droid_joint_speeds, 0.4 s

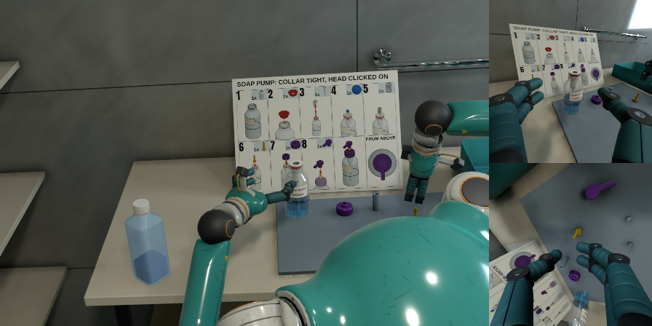R joints 140 126 -101 144 -96 86 99, 373 -404 910, 32 -19 -93, -54 77 -34, 21, tips 0 -22 146, 12 17 147, -12 16 147. L joints 66 15 -21 109 -132 49 -100, 555 -138 959, 44 -89 -10, -90 -44 1, 83, tips 0 51 145, 12 -50 147, -12 -49 146. Torso joints 356. Base. Camera -578 674 1768, 73 -48 -48, -58 -81 -7

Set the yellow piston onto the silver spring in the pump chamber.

[0.00, 0.00, 0.00, 0.00, 0.00, 0.00, 0.00, 0.85, 0.000, 0.002, 0.000, 0.000, 0.003, 0.000, 0.000, 0.003, 0.000, -0.04, -0.08, -0.07, 0.01, -0.16, -0.04, 0.04, 0.34, 0.000, 0.000, 0.000, 0.000, 0.000, 0.000, 0.000, 0.000, 0.000, 0.000, 0.000, 0.000, 0.000]
